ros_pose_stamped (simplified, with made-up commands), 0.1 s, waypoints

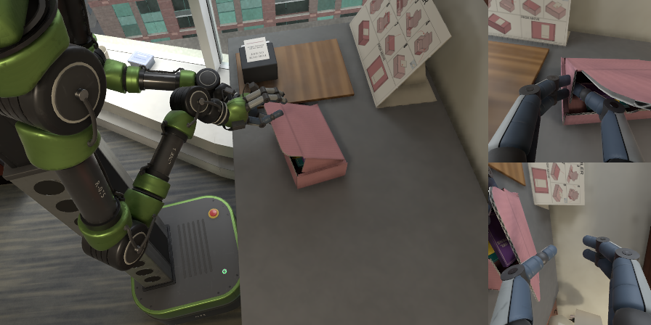R 444 -4 1034, 99 6 -14, 14 1 99, 39, tips 0 -28 145, 12 28 147, -12 27 146. L 475 91 897, 91 -8 -40, -8 -100 1, 0, tips 0 10 144, 12 -5 145, -12 -6 144. Base. Camera 305 -640 1789, 2 55 -84, 97 -21 -11
right_pose: {position: {x: 0.4443, y: -0.0044, z: 1.0343}, orientation: {x: 0.519, y: 0.550, z: 0.475, w: 0.449}}
right_gripper: {position: 0.0387}
right_thumb: {thumb_x: 0.0000, thumb_y: -0.0282, thumb_z: 0.1450}
right_index: {index_x: 0.0115, index_y: 0.0279, index_z: 0.1467}
right_middle: {middle_x: -0.0115, middle_y: 0.0274, middle_z: 0.1462}
left_pose: {position: {x: 0.4753, y: 0.0911, z: 0.8973}, orientation: {x: 0.836, y: -0.032, z: 0.547, w: 0.024}}
left_gripper: {position: 0.0000}
left_thumb: {thumb_x: 0.0000, thumb_y: 0.0096, thumb_z: 0.1436}
left_index: {index_x: 0.0115, index_y: -0.0048, index_z: 0.1446}
left_middle: {middle_x: -0.0115, middle_y: -0.0063, middle_z: 0.1441}
base: {forward: 0.0000, left: 0.0000, turn_left: 0.000}

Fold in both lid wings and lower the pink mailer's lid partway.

right_pose: {position: {x: 0.4450, y: -0.0046, z: 1.0331}, orientation: {x: 0.521, y: 0.552, z: 0.473, w: 0.447}}
right_gripper: {position: 0.0396}
right_thumb: {thumb_x: 0.0000, thumb_y: -0.0286, thumb_z: 0.1452}
right_index: {index_x: 0.0115, index_y: 0.0285, index_z: 0.1470}
right_middle: {middle_x: -0.0115, middle_y: 0.0276, middle_z: 0.1462}
left_pose: {position: {x: 0.4750, y: 0.0907, z: 0.8968}, orientation: {x: 0.837, y: -0.034, z: 0.545, w: 0.023}}
left_thumb: {thumb_x: 0.0000, thumb_y: -0.0054, thumb_z: 0.1355}
left_index: {index_x: 0.0115, index_y: 0.0177, index_z: 0.1322}
left_middle: {middle_x: -0.0115, middle_y: -0.0044, middle_z: 0.1435}
base: {forward: 0.0003, left: 0.0001, turn_left: 0.001}
